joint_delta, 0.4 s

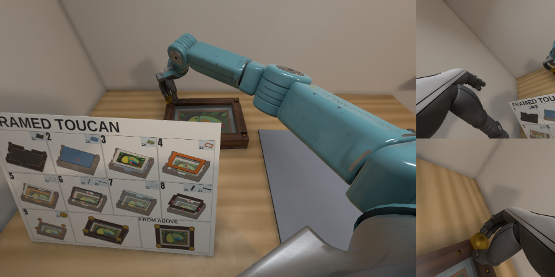R joints 90 20 -70 52 60 -60 22, 737 -168 66, -3 3 -100, 98 18 -2, 36, tips 15 21 124, 24 72 125, 7 72 125. L joints 22 139 51 116 118 -72 59, 387 190 483, 31 0 -95, -95 0 -31, 96, tips 15 12 123, 21 -106 124, 4 -106 125. Torso joints 209. Base. Head -28 49. Camera 179 -37 459, 58 -31 -75, -47 -88 0

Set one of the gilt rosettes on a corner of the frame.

R500500500499500500500502t500498500i500502500m500502500 B500500500
